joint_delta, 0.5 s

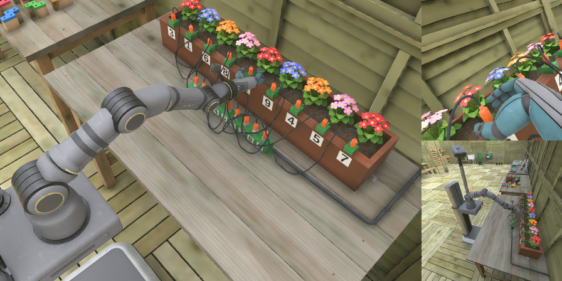R joints 4 60 8 67 6 -27 68, 784 24 173, 78 56 -26, 59 -81 3, 39, tips 13 14 104, 18 66 105, 3 65 105. Torso joints 564. Base. Camera 56 -599 1035, 40 45 -79, 75 -66 0

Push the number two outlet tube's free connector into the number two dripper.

R557355523739446412539500t500500500i500500500m500500500
